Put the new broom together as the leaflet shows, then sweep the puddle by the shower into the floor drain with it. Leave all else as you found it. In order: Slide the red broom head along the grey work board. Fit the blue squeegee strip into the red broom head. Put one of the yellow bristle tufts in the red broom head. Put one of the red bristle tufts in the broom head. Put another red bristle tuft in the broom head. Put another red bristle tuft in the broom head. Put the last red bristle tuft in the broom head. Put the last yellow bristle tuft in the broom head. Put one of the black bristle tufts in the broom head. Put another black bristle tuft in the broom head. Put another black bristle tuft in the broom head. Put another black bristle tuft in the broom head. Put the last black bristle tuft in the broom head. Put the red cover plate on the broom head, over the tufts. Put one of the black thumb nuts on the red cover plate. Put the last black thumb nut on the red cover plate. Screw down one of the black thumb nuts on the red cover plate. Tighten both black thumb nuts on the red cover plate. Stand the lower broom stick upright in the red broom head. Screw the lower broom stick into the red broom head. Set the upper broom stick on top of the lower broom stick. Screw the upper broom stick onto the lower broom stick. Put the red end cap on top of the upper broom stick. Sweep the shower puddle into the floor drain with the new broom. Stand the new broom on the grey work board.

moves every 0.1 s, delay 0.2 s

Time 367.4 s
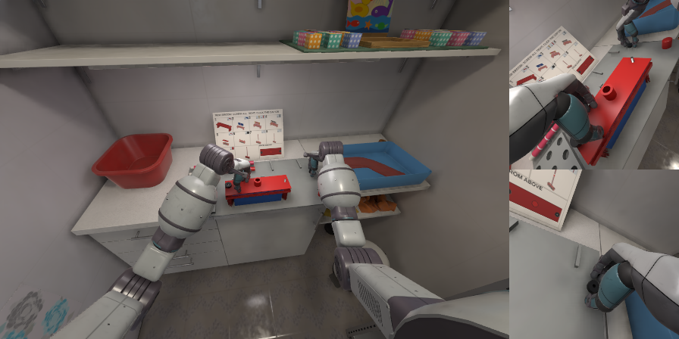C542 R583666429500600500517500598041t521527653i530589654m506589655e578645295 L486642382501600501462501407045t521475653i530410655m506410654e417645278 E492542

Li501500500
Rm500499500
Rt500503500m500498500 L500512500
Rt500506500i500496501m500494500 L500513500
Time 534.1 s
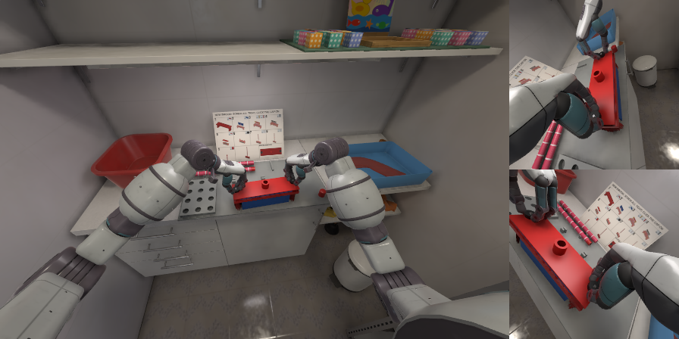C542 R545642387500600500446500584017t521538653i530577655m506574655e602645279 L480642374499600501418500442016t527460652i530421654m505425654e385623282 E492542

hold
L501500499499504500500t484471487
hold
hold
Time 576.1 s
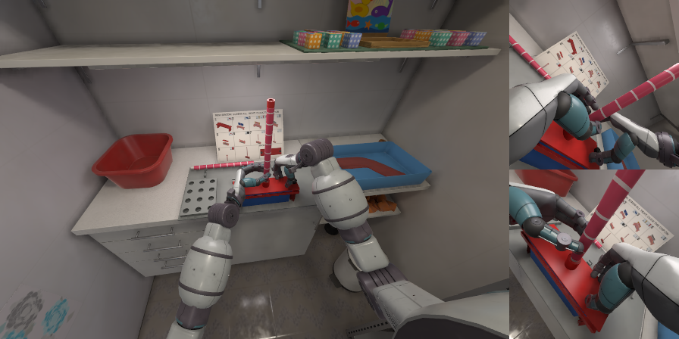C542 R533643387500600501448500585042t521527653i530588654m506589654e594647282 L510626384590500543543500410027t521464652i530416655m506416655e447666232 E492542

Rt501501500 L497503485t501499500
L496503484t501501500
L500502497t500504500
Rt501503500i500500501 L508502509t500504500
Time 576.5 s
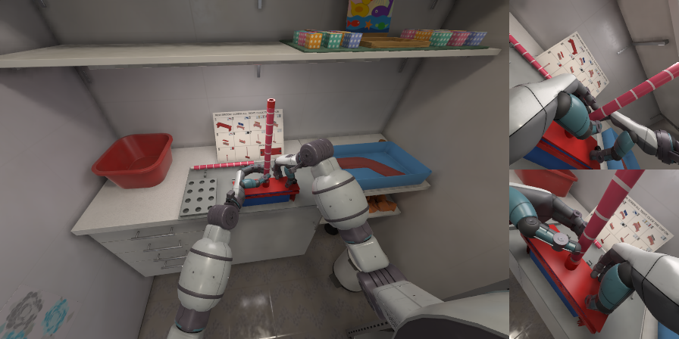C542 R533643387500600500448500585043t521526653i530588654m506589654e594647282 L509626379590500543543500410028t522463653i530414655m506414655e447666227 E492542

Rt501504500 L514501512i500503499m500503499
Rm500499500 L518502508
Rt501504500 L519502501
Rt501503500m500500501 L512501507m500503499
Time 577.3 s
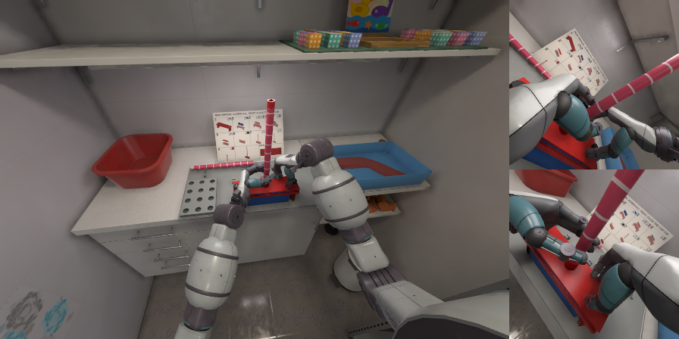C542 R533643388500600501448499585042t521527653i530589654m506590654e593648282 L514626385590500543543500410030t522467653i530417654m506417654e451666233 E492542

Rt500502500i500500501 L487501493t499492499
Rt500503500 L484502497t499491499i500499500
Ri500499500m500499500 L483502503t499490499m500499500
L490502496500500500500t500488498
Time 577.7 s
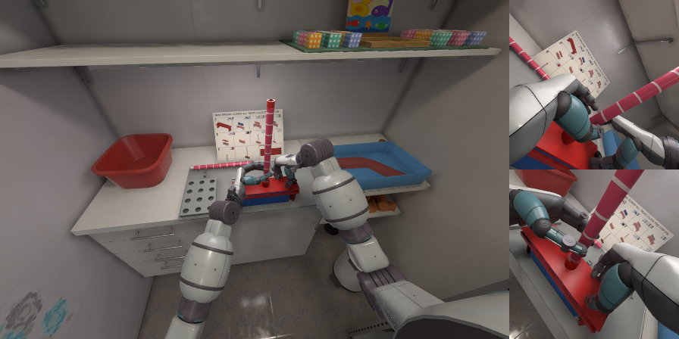C542 R533642387500600501448499585042t521527652i530589654m506590654e593648282 L510626386590500543543500410037t522474654i529417654m506417654e446666234 E492542

Rt500502500 L503502479t500486498
Rt501502500m500501500 L513503475t501488498
Ri500501501 L514501490t500499500
L512500507t500505501
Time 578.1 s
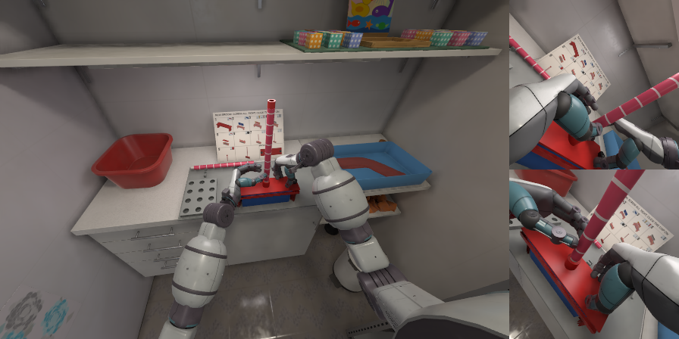C542 R533642387500600500448500585042t521525653i530588653m506588654e594647282 L508627380590500543543500410027t521463652i529416655m506416654e446666227 E492542

Rt501503500i500499500m500500501 L514501513m500502500
L518501508
L519502501t500502500
Rt501504500i500501501 L512502507i501503499m500503500
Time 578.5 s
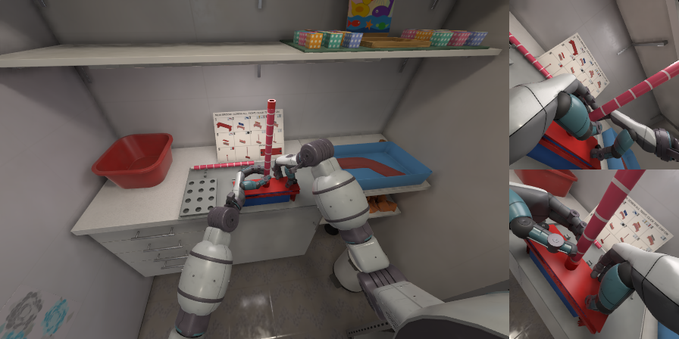C542 R533642387500600501448499585043t521525653i530587654m506589654e594647282 L512626381590500544544500410031t521466653i529415655m506415654e450666229 E492542

L498502525
L488501529i500505499m501505499
Rt500501500i500501500 L487502514i500501500m500500499
L489503497i500499501m500499500
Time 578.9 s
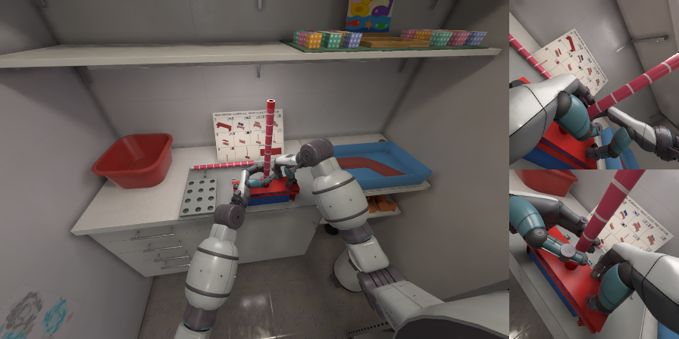C542 R533642387500600501448499585042t521527653i530589654m506590654e594648282 L514626387590500543543500410031t521468653i530417654m506417655e449665236 E492542

Rm500501500 L486502493t500492499
Rt500501501 L484501497t500491499
Rt500501501 L482502503t500490499
Rt500502500i500499500m500499500 L486502506t500489499
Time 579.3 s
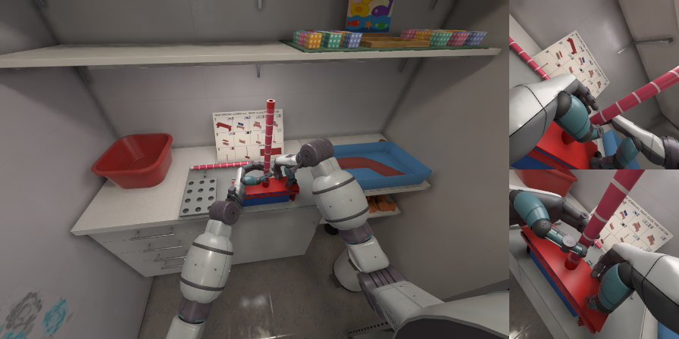C542 R533642387500600501448499585042t521527652i530589654m506590654e594648282 L510626386590500543543500410037t521474654i530416655m506417654e446666234 E492542

L491502506t501487498
Rt500501500 Lt501485498
Ri500500501 Lt502486498
Lt502488498
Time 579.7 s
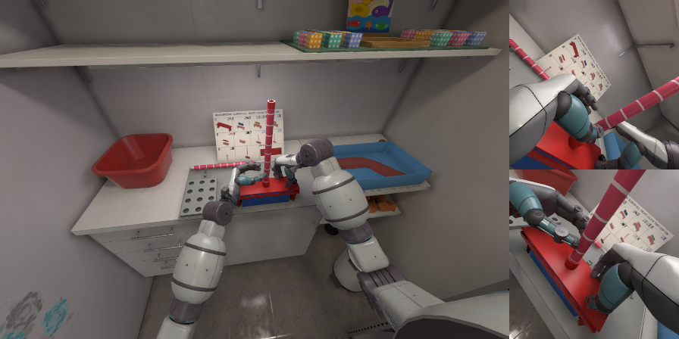C542 R533642387500600501448500585042t521527653i530589654m506590654e594647282 L505626386590500543543500410036t520473654i530416655m506416655e441665234 E492542

L503502501
Ri500501500 L510502486
Rt501501500m500501500 L517502473t502491498
Rt501501500 L517502481
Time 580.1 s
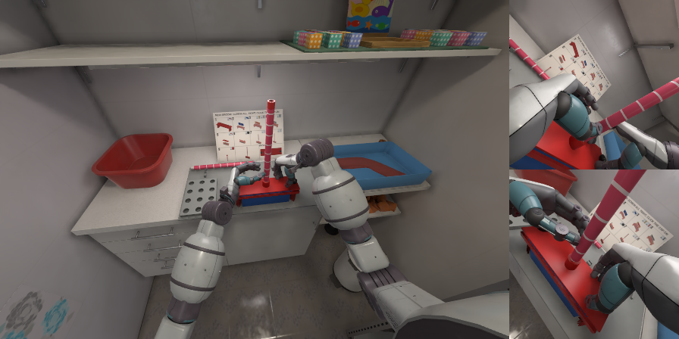C542 R533642387500600501448499585042t521526653i530588654m506589654e594648282 L505626385591500542542500409029t521466653i530416655m506416655e442666232 E492542

Ri500502501 L512501500t500506501
Rt501502501i500501501 L512501512t499509501
Rt501504500i500499500m500499500 L516502511t499508501
Rt501504500 L519502505i499502499m500502500
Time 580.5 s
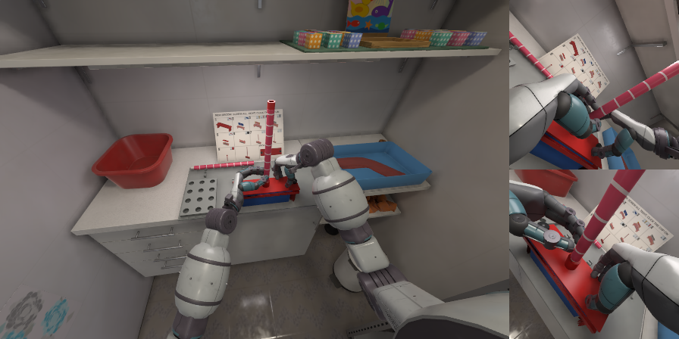C542 R533642387500600501448499585042t521527652i530589654m506590654e594648282 L509626379590500544544500410024t522460652i530415655m506415655e447666227 E492542

Rt501504500 L517502502
Rt501503500i500501501 L505501516m500504499
Rt501502500i500501501 L492502530i500505499m500505498
L486501523m500502499
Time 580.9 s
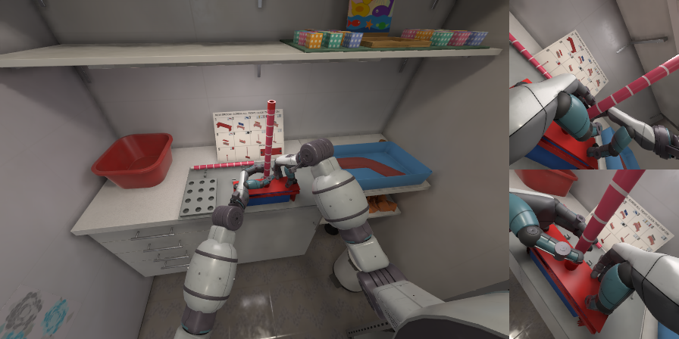C542 R533642387500600500448500585043t521526653i530588654m506590654e594647282 L515626381590500543543500410033t521467653i530413655m506413656e452666229 E492542

Ri500501500m500501500 L489503504i501500500m500499500
Rt500500501 L488502493
L485502494t500492499
L482502500t500491499
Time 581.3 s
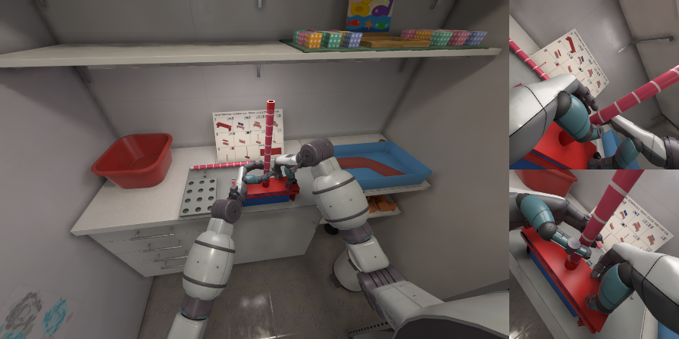C542 R533642387500600501448499585042t521526653i530588654m506589654e594648282 L512626387590500543543500410036t522474654i530418654m506417654e449665235 E492542

L484502502t500490499e480499500
Rt500499500 L496501488t500488498
L509502474t501487498
L515502481t501494499
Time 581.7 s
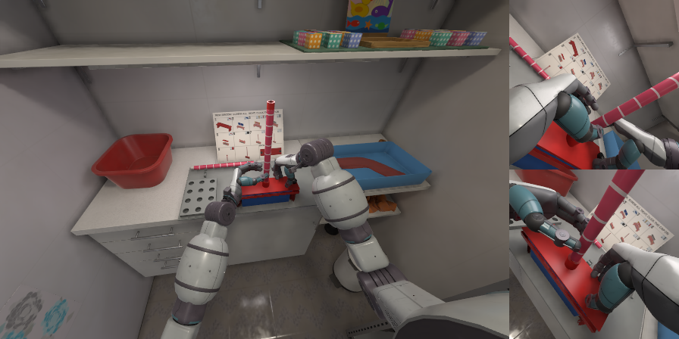C542 R533642387500600500448500585042t521528653i530589654m506590654e594647282 L506626386590500543543500410037t521474654i530417654m506416654e443666234 E492542

Rt501502500i500502501 L513501500t500502500
Rt501503500i500500501m500499500 L512501512t500505501i499499500
Rt501503500i500499500 L516501511
L519502504m500502500
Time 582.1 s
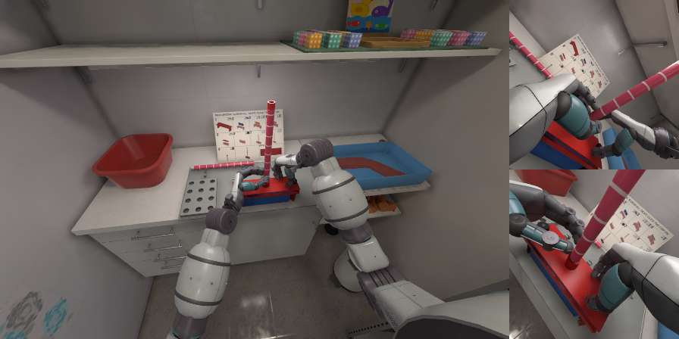C542 R533642387500600501448499585042t521527653i530589654m506590654e594647282 L510626380590500544544500410028t521464652i530416654m506415654e448666228 E492542

Rt501504500i500501501 L517501502i500502500
Rt501503500 L505501516t500501500i500504500
L492501531i500505500m500506499
Ri500501500 L486502524m500502500
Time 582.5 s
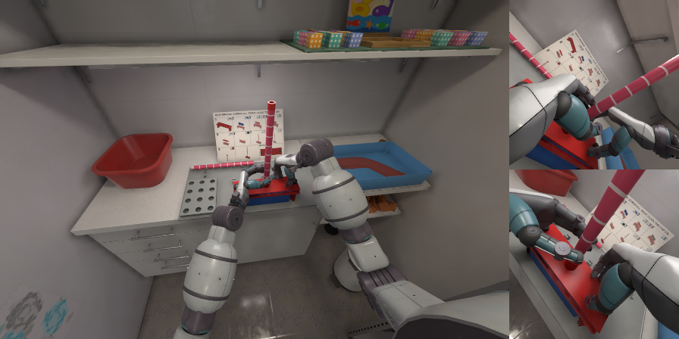C542 R533642387500600500448500585042t521526653i530588654m506589654e594648282 L515626382590500543543500410033t521467653i529413655m506413655e452666231 E492542

Rt501500500m500501500 L488503504i501500500
L488503493t500493499i500499500m500499500
Rm500501501 L485501494t499492499i500499500m500499500
Rt500503500i500499500m500499500 L483501500t500491499
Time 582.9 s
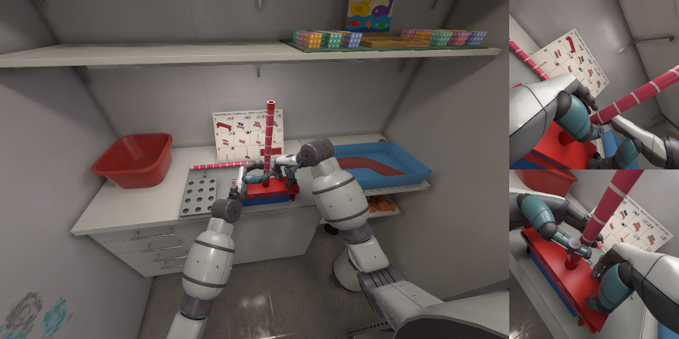C542 R533643387500600500448500585042t521527652i530589654m506590654e594648282 L511626387590500543543500410037t522474654i530417655m506417655e447665234 E492542

Rt500504500i500497500 L485502504t500490499
L499502500t500488498
L514502495t501486498
Ri500499500 L517502495t501486498
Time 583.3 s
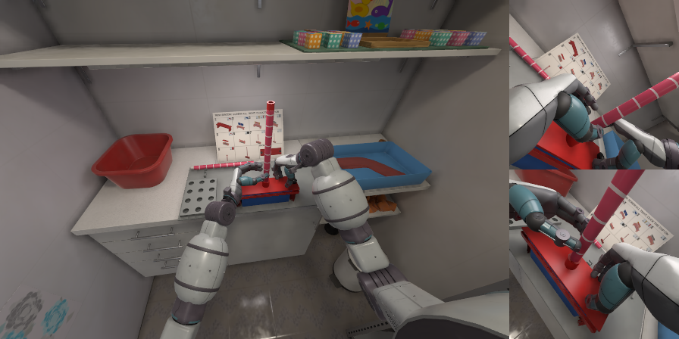C542 R533643387500600501448499585042t521527652i530589654m506589654e594648282 L506626386590500543543500410038t521475654i530416655m506417655e443665234 E492542

Rt501504500 Lt501491498
Rt501503500 L503502502
Rt501502500i500499500 Lt501496499
Rt501501501i500500501m500501501 Lt501498500
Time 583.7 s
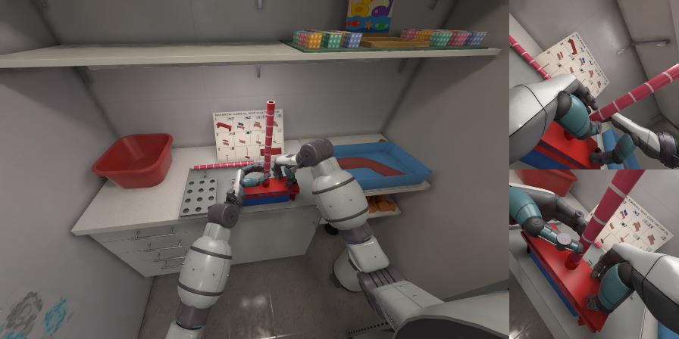C542 R533643387500600501448499585042t521527652i530589654m506589654e593648282 L510626384590500543543500410027t521464653i530416655m506417655e446666232 E492542

L500502496
L498502484t501499500
Rm500501500 L498502483t501501500
Rt500501500 L502501496t500504501
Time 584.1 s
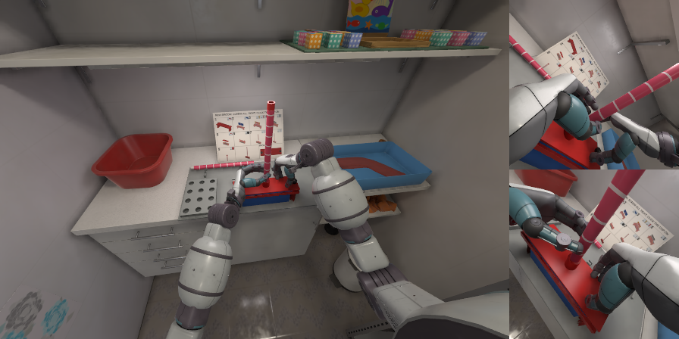C542 R533642387500600501448500585042t521527653i530588654m506589654e594647282 L510626383590500543543500410026t521463652i530416655m506417655e447666231 E492542

L509501508t500505501i500504499
Rt501500500 L515501511m500504499
L519502507t500502500i500503499m501504499
L521501501i500504499
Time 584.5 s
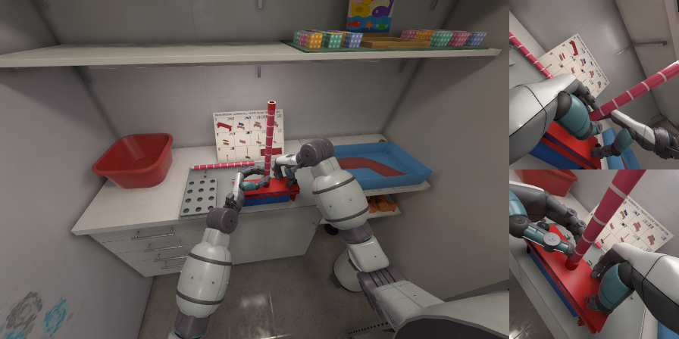C542 R533642387500600501448500585042t521526653i530588654m506590654e594647282 L510626380590500544544500410031t522466653i530415655m505414655e448666228 E492542

L513501507i500505499
L498501524i500507499m500506498
Ri500502500 L488501528m500506498
L487501514i500501500m499500500
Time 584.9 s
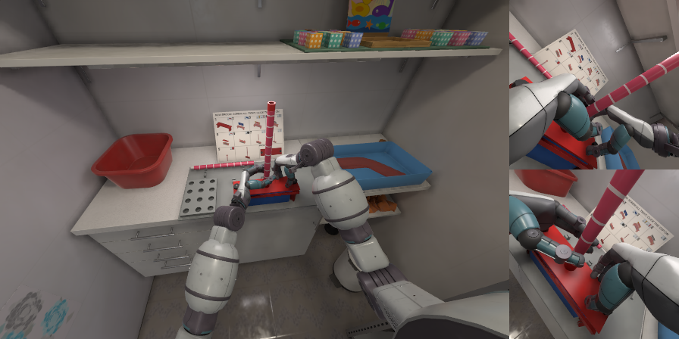C542 R533642387500600501448499585042t521526653i530588654m506590654e594647282 L516627382590500543543500410033t521468653i530414655m506414655e453666229 E492542

L490503497i500498501m500498501
L488502492t499494499i500497501
L485502496t499493499
Rt500501500 L483502503t500492499i500499500m500499500
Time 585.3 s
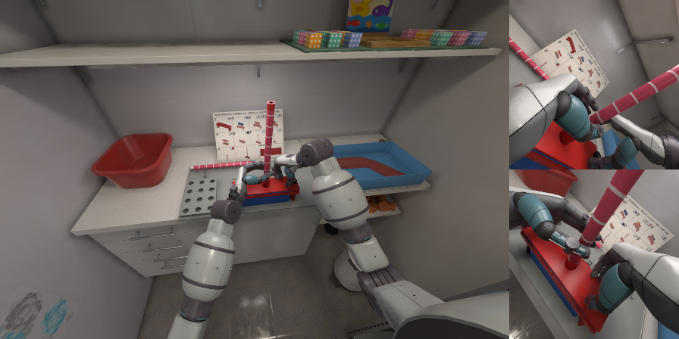C542 R533642387500600500448500585042t521527653i530589654m506590654e594647282 L511626386590500543543500410035t522473654i530418655m506417654e447666234 E492542

Ri500499500 L492501503t500492499
L508501497t500490498
Rt500502500 L517502494t501489498
L514502496t501491499
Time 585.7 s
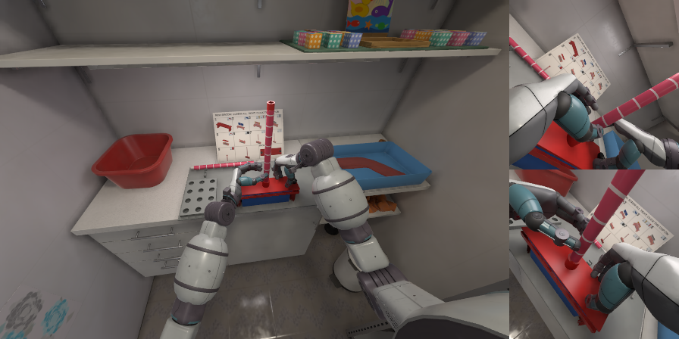C542 R533642387500600501448500585042t521527653i530589654m506590654e594647282 L507626385590500543543500410037t521473654i530416655m506416654e444666234 E492542

Rt501503500i500499501m500499500 Lt501495499
Rt501503500m500499500 L500502502t501498500
Lt501500500
Lt500501500
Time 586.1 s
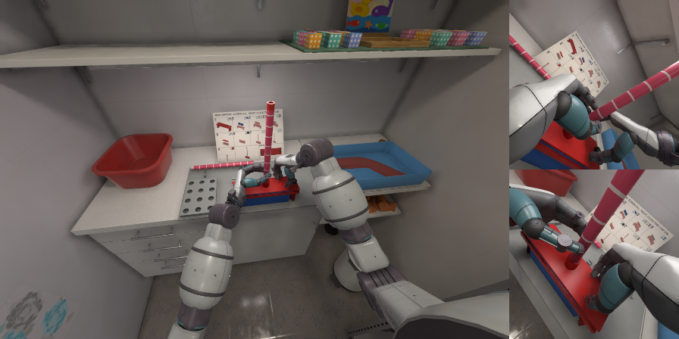C542 R533643387500600501448499585042t521527652i530589654m506590654e594648282 L511626383590500543543500410026t521462652i530416655m506416654e448666231 E492542

Rt500502500i500501500m500501500 Lt500502500
Rt500501500 Li500504500m500503500
Lt500502501i500506500m500505500
Lt500502501i500506500m500505500
Rt501502500 Li500506500m500505500
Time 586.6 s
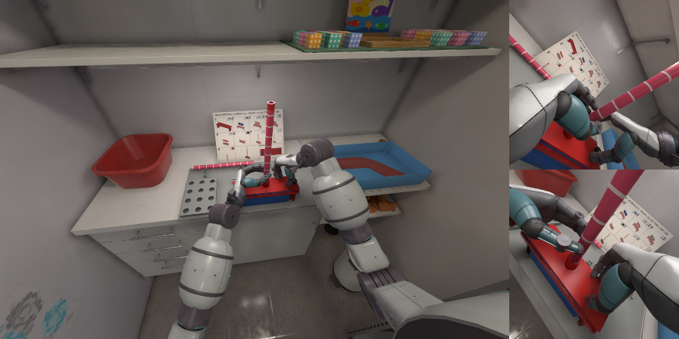C542 R533642387500600501448499585042t521527652i530588654m506590654e594648282 L511626383590500543543500410027t522465653i530417655m506417654e448666231 E492542

Rt501503500i500500501 Lt500499500i500502500m499500500
Rt501504500 Lt501491498i500506498m500502499
Ri500499500 Lt502479494i500514495m500506497
Lt503470489i499521492m501510496
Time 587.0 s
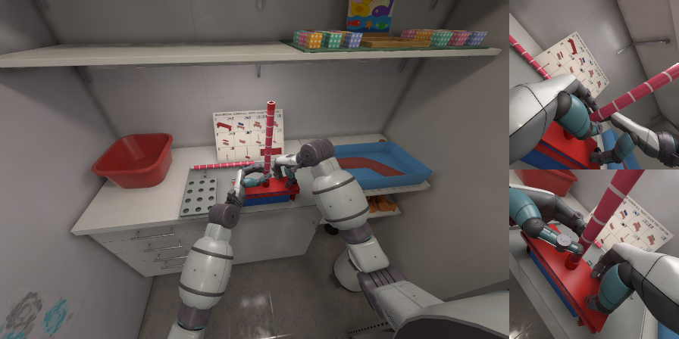C542 R533642387500600501448499585042t521526652i530588654m506590654e594648282 L511626383590500543543500410024t521466653i530422655m506421655e448666231 E492542

Rt500503500i500500501 Lt503469488i499523491m501511495
Lt503469489i499524491m500512496
hold
Rt500502500i500501500
Lt504469488m501511495
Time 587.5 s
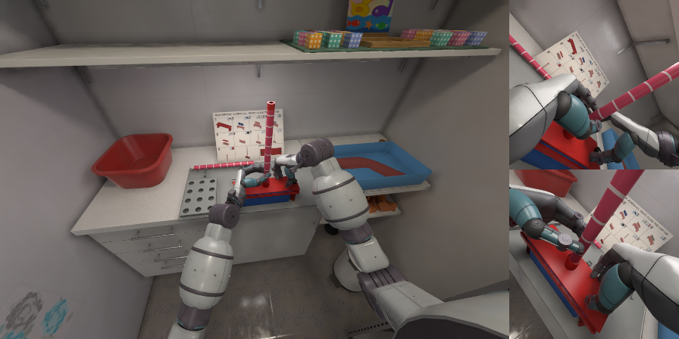C542 R533642387499600501448499585042t521526653i530588654m506590654e594648282 L511626383590500543543500410018t522461652i530423655m506422654e448666231 E492542

Rt500501500i500502500
hold
Rt501502500i500501500
Rt501503500i500500501 L501502502500504500500
Rt501504500i500499500m500499500 L501502503500510500500
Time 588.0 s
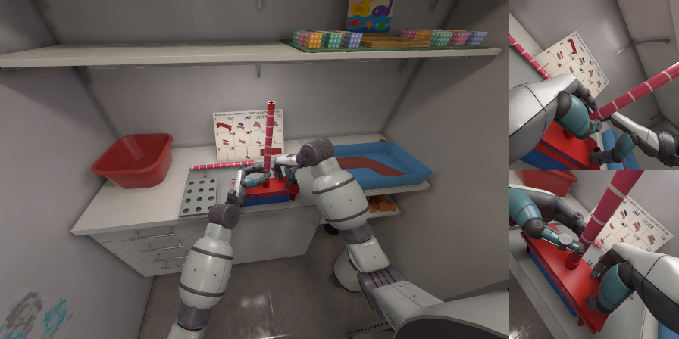C542 R533643387500600501448499585042t521526652i530588654m506590654e594648282 L511626383590500543543500410018t522461652i530423655m506422654e448666231 E492542

Rt501505500i500498500 L500502504500516500500
L500502505499518500500e408474545
Rt501504500i500499500 L501502504499518500500
L500503503499516501500e422460546
